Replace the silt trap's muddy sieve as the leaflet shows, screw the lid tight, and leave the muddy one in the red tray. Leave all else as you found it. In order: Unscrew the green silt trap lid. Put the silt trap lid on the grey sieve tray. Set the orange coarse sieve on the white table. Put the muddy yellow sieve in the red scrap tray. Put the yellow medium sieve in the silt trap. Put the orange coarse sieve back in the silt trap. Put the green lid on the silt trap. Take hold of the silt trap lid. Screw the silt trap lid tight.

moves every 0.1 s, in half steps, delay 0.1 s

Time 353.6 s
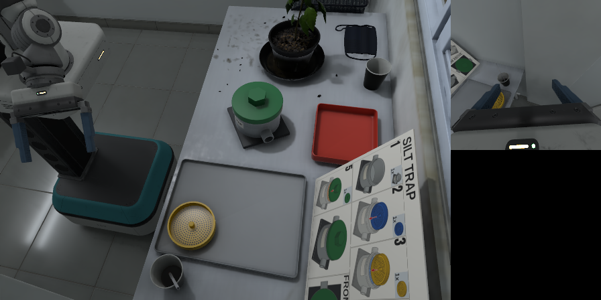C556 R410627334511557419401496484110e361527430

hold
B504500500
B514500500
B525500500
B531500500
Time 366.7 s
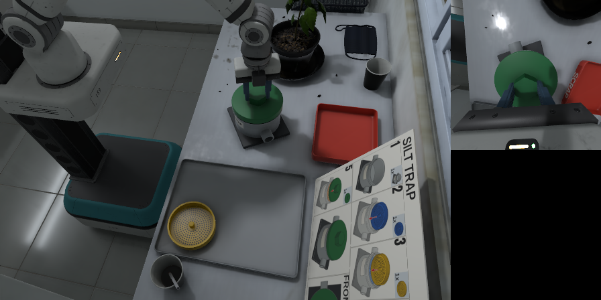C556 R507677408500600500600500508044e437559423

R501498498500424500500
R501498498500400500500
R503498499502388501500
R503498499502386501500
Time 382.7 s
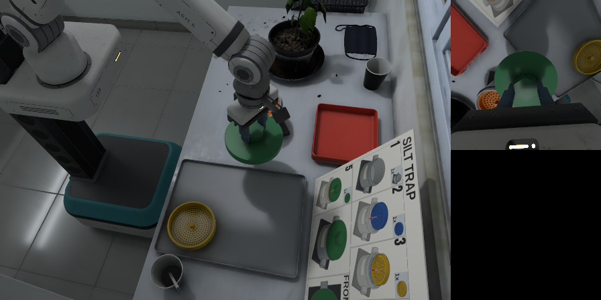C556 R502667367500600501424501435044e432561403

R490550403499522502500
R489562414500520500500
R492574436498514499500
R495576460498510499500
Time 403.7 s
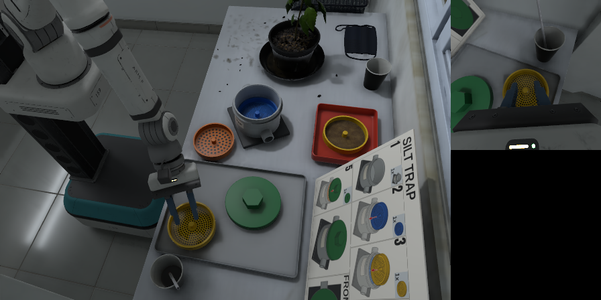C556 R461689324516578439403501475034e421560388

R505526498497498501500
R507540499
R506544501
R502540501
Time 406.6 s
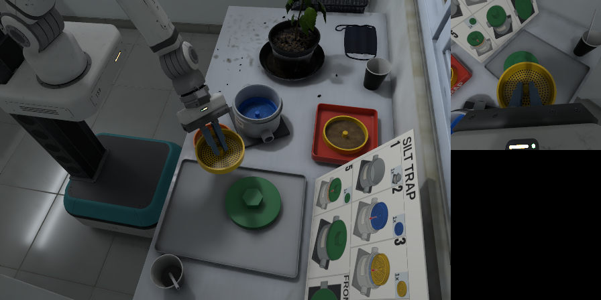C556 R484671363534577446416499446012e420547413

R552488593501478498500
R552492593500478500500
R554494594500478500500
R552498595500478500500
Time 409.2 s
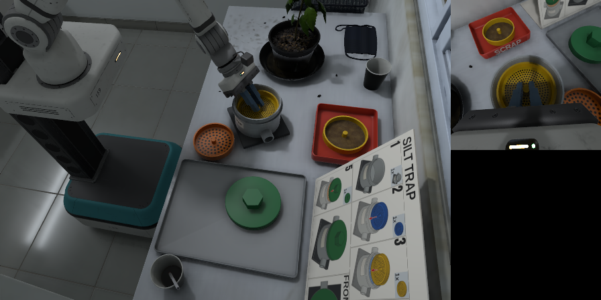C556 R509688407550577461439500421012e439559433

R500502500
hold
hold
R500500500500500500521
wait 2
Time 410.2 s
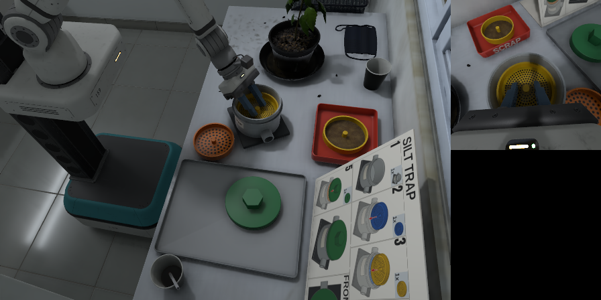C556 R509689407550577461439500421033e440560433

R500482500
R500466500
R500450500
R493438496500500500503
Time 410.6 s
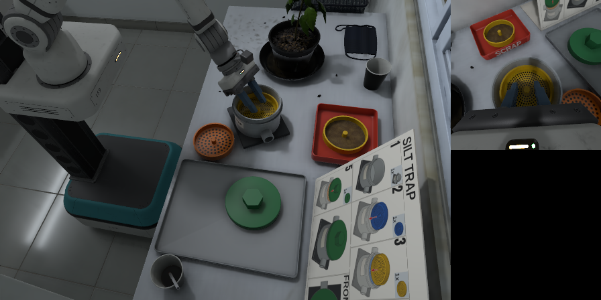C556 R509684407550577461439500421033e438558433

R480436490498502499500
R458446477499506497500
R433464465497510496500
R415486456496514496500
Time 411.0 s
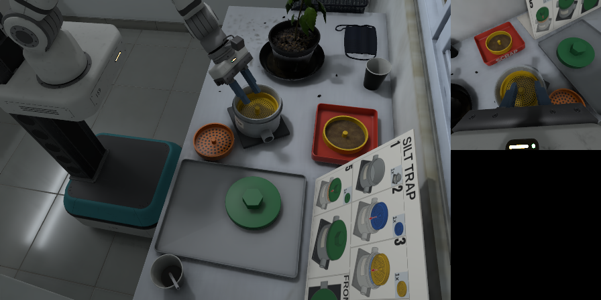C556 R502672403550576459437501423036e428548433

R410506451496516496500
R414526453497516496500
R418546458496516498500
R436560466496514498500
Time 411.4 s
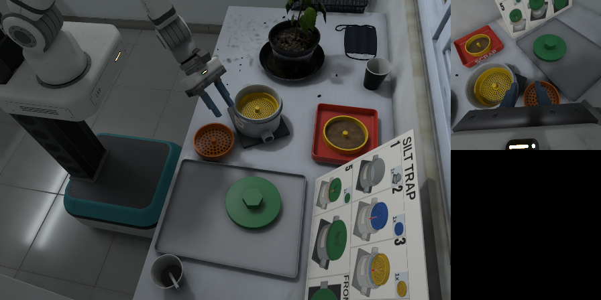C556 R483674393548573452428501430036e422545429

R460568478495508497500
R478560489496504498500
R492544498
R498522499
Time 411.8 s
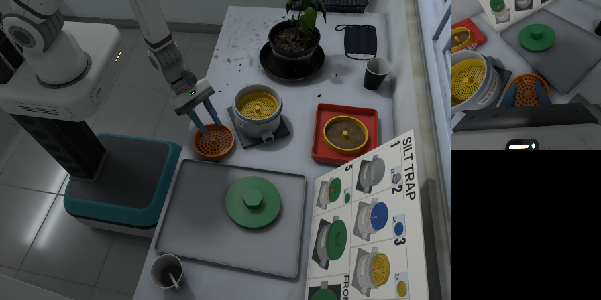C556 R476688389546571447425500434036e432554424

R500508500
hold
hold
R500512500
R500526500
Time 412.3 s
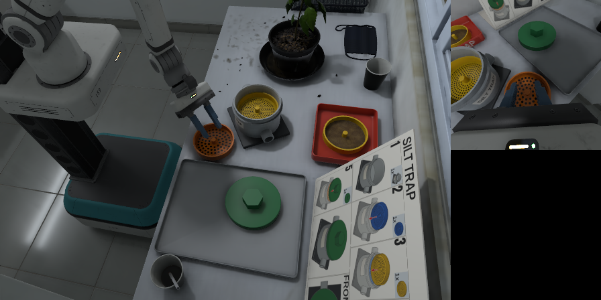C556 R476690389546571447425500434036e435556423

R500540500
R500546500
R500538500
R500526500
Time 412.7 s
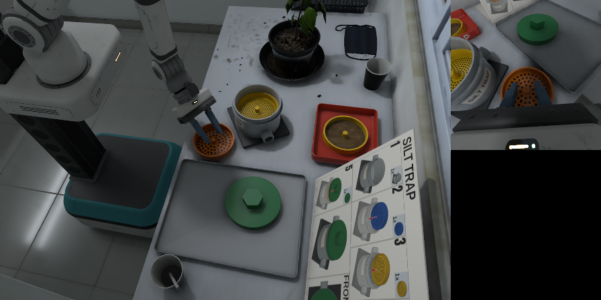C556 R476696389546571447425500434036e441563422

R498512499
hold
R500500500
R499500502500500500463
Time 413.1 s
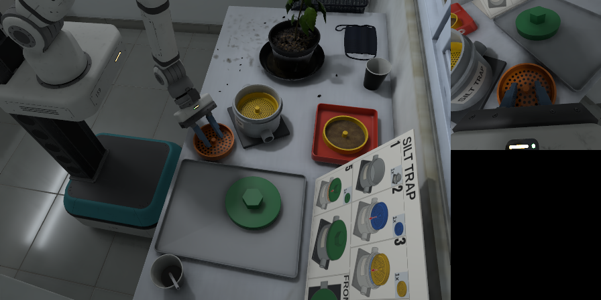C556 R476701389546571447425500434036e444567421

hold
R500498500
hold
hold
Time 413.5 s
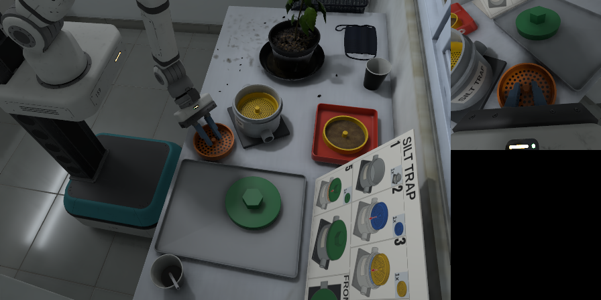C556 R476701389546571447425500434024e444567421

hold
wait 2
R500498500
R500486500
R500470500
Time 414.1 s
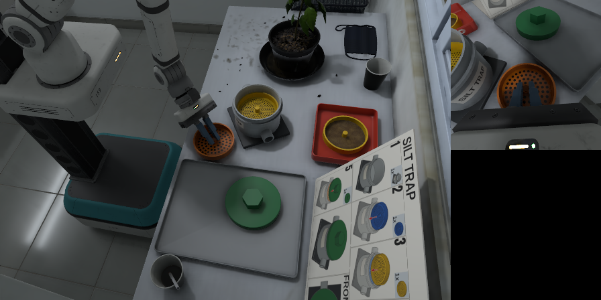C556 R476701389546571447425500434012e443566421

R500442500
R502416501
R504398502
R505390503500498500500
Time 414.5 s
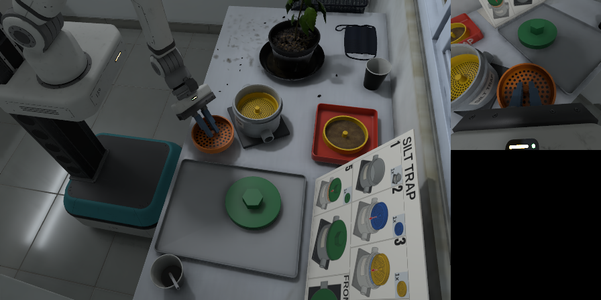C556 R476689389546571447425500434012e434556423

R509388504
R513388506500498500500
R520388510500496500500
R527390513500494500500
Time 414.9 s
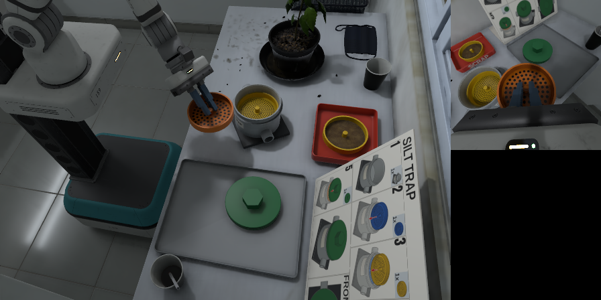C556 R478665390547571448425500433012e413539429

R538396519500494500500
R551408527500490500500
R570444539500486500500
R583486545500486500500
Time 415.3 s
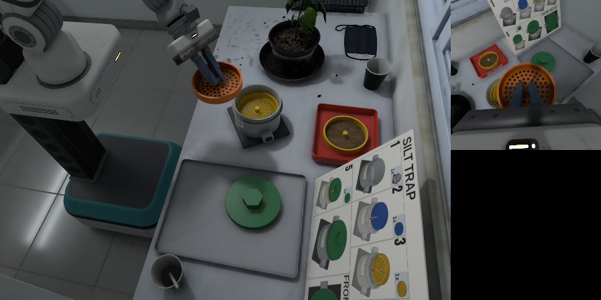C556 R485643395549572451429500429012e396531434

R583536543500486500500
R571572537500488500500
R553592528498490499500
R540600522
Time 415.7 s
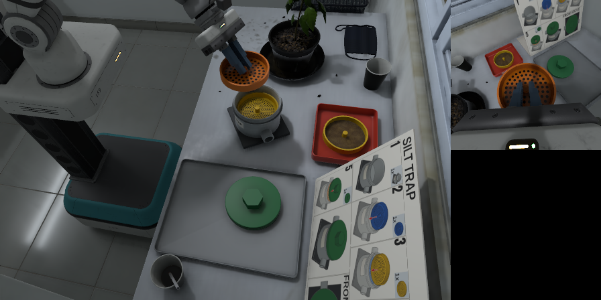C556 R502648404553572456436500423012e409537435

R524600514501496498500
R513590509
R504566504
R499540502500498500500
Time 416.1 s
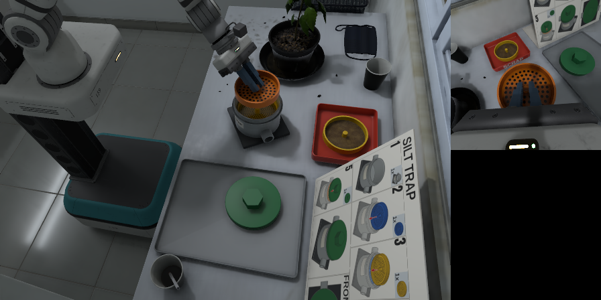C556 R508666407555571457439500421012e427548435

R497518501
hold
hold
hold
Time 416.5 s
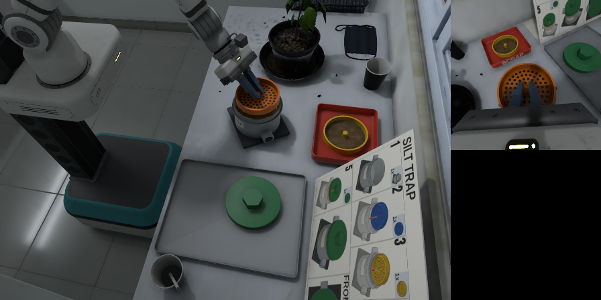C556 R509674407556571458439500420012e431551435

R498504499
R497510496500502500500
R497516496
R498520499
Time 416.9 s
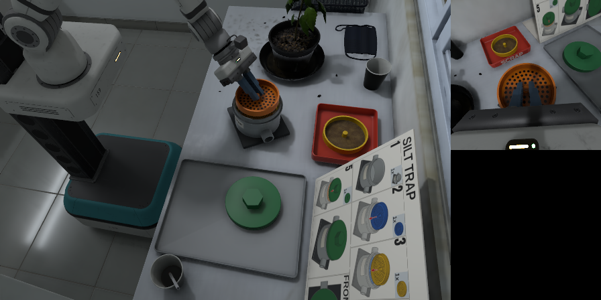C556 R509676407555571457439500421012e432552435

R500526500
R500528500
R500526500
R499518502
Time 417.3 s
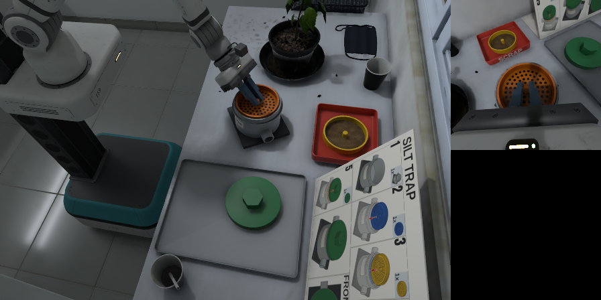C556 R509681407555571457439500421012e436555435

hold
R500502500
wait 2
R500500500500500500522
hold
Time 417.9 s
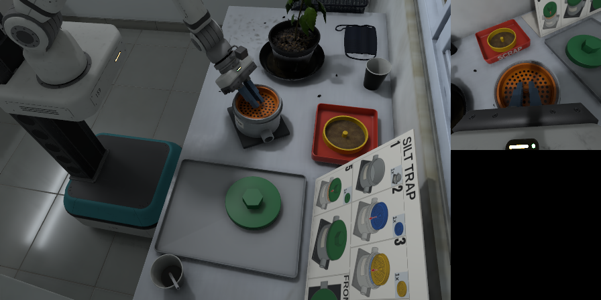C556 R509683407555571457439500421012e437557435

hold
hold
hold
hold
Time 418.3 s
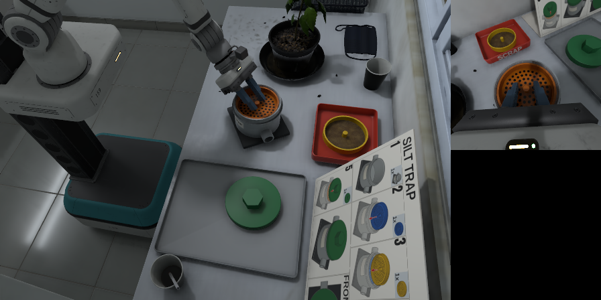C556 R509683407555571457439500421034e438557435

R500496500
R500486500
R499472497502500501534
R497458487505502503500
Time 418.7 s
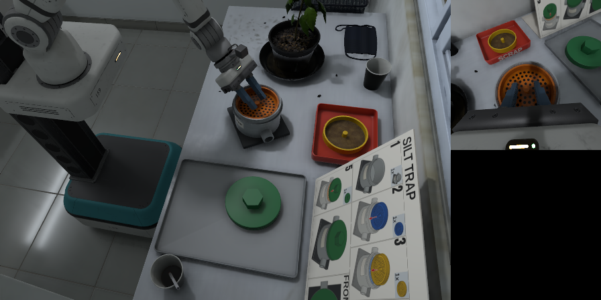C556 R509681407555571457439500421034e437556435

R495450473510504507500
R493460450516508512500
R492474429522512515500
R493488428521512512500
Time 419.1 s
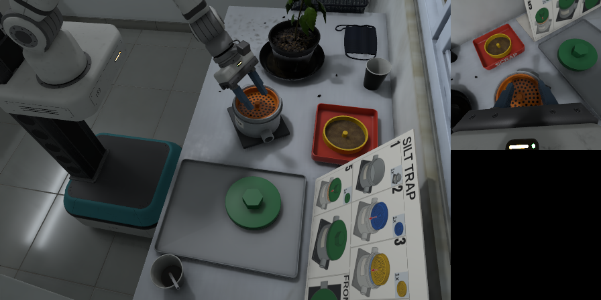C556 R507672399548579462435503424056e429550430

R494492439516510508500
R495496451513508509500
R496498454512508508500
R494500453511508510500
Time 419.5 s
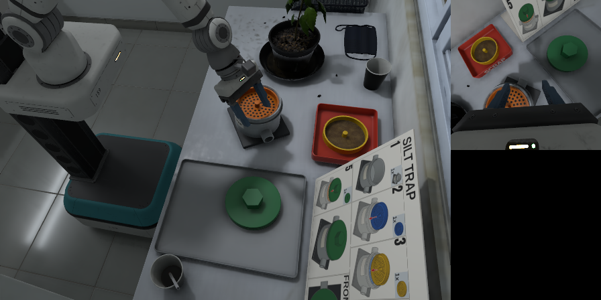C556 R506671386540586469429507430068e426549422

R493500450513508511500
R492502438514510512500
R490506426518512513500
R490510412522514518500
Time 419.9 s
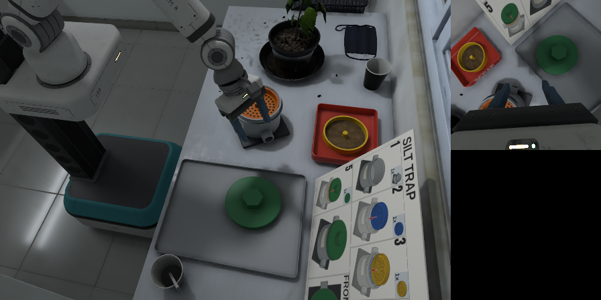C556 R505671374531592475424508436068e427551414

R488516403525516521500
R489524396524518523500
R488530398522518524500
R487540413520514523500
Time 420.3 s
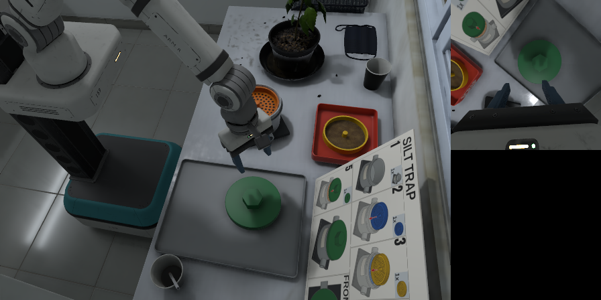C556 R502675352513599490415506447068e430561400

R488550434517510520500
R494548462511506514500
R498538486
R498520499
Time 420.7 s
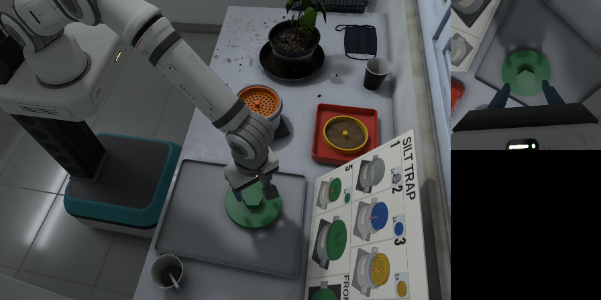C556 R500685340500600501412500453068e436578387

R497506501500500500500
R500500500
hold
hold
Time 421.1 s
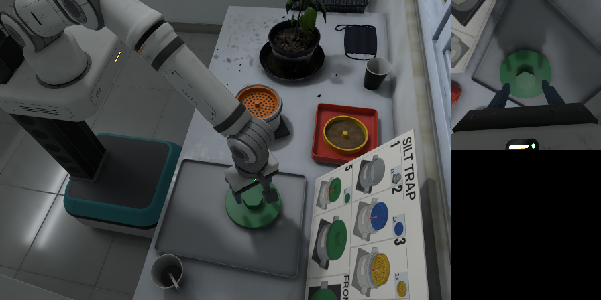C556 R500687340500600501412500453068e437580386

hold
R500510500
R502522501498500499500
R502536501
R502542501
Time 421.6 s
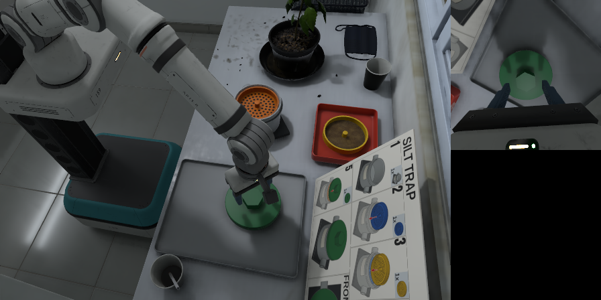C556 R501689340500600500412500453068e437581386

R500536500
R500524500
R499512502
hold
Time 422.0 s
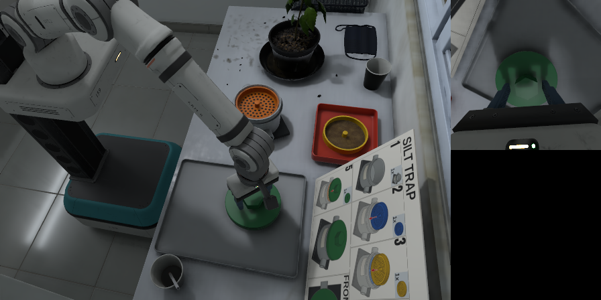C556 R501696340500600500412500453068e439585385

hold
R500498500500500500460
R500498500500500500460
R500500500500500500460
R500500500500500500460
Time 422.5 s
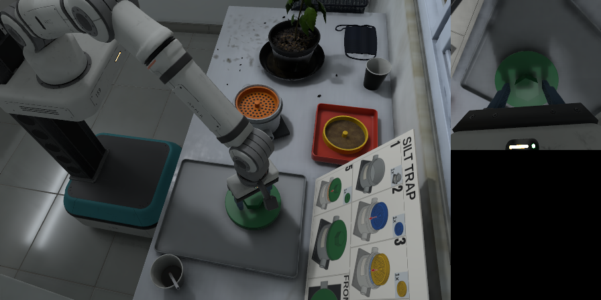C556 R501697340500600500412500453064e439586385

R500500500500500500460
R500498500500500500460
R500498500500500500490
R500498500500500500490
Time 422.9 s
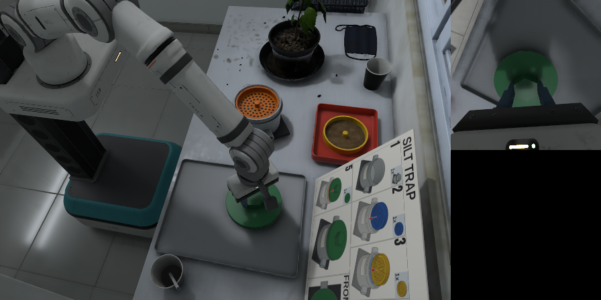C556 R501697340500600500412500453044e439586385

R500498500500500500490
R500488500
R499472502
R499448506500496500500
R500430518500492500500
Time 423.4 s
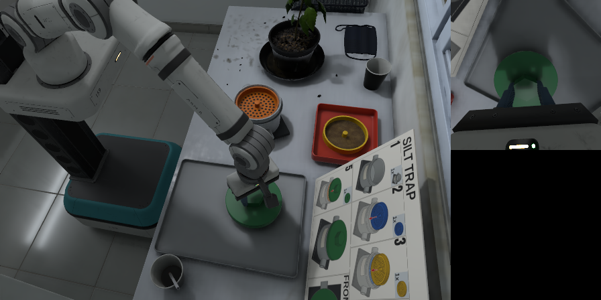C556 R501694341500600500412500453044e439584386

R504420538500488500500
R507422559500484500500
R507432577500480500500
R508444589502478501500
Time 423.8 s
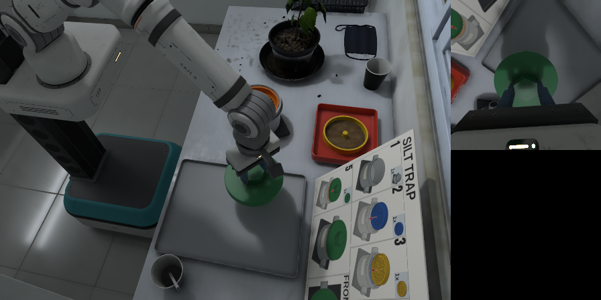C556 R502677350500600499417500444044e435572392

R509456594502478501500
R510464597500476500500
R509472600500474500500
R508478602502474501500
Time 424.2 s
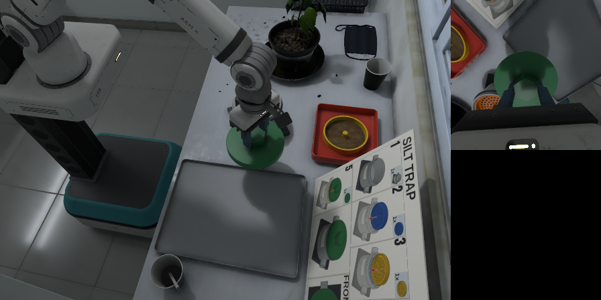C556 R504668371500600499428500430044e433562404

R510486603502474501500
R510492603500474500500
R510496601500474500500
R509502596502474501500
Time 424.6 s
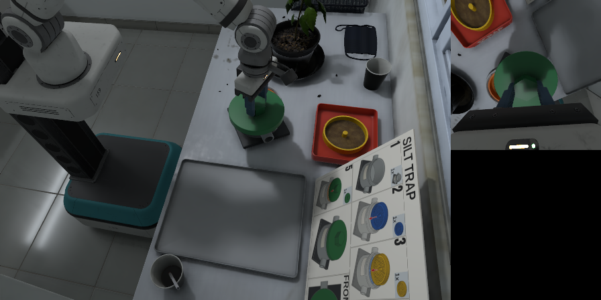C556 R506666390500600499442500419044e433556416

R506512574502478501500
R504520551500486500500
R501526525
R500524509501498498500
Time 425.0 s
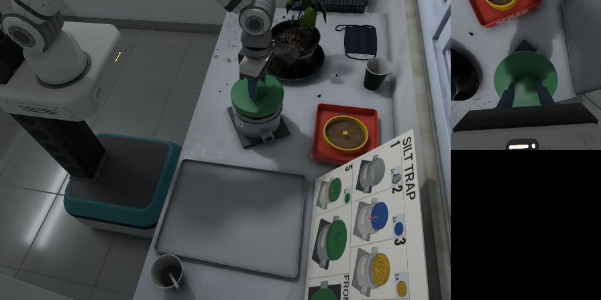C556 R507669407500600499455499411044e434556423

R500514500
hold
hold
hold
R500506500
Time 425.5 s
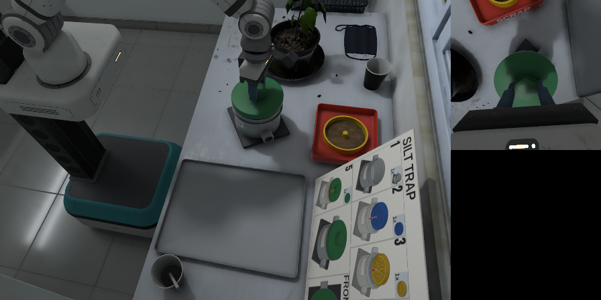C556 R507672408500600500456500410044e435557424

R500514500501500503500
R500516500
R500514500500504500500
R500508500500520500500
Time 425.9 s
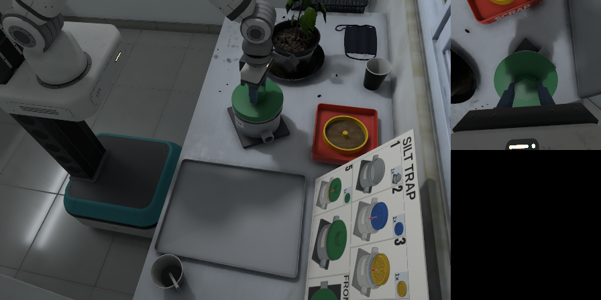C556 R507675408499600500456500410044e437558423

R500502500500542500500
R500502500500572500500
R500502500500598500500
R502502501500610500500
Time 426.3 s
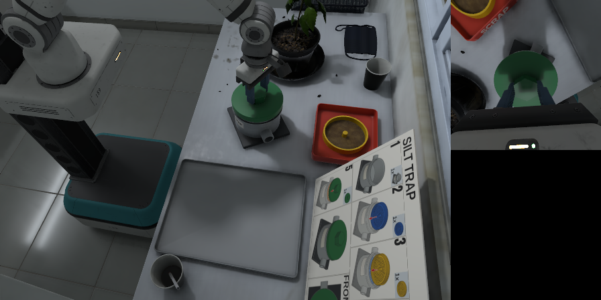C556 R507675408500600500424500435044e437559423

R501502503500610500500
R501502503500610500500
R501502503499612502500
R504502502499612502500
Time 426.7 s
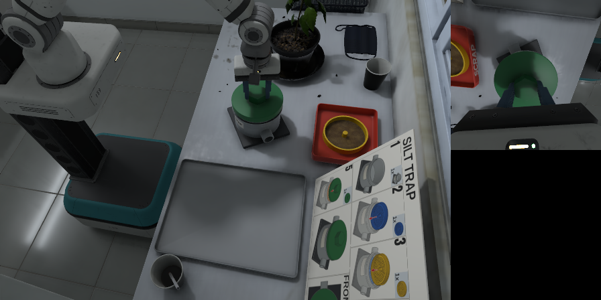C556 R507675408500600501400500503044e437558423

R504502502499612502500
R504502502499612502500
R504502502499610502500
R504502502499610502500
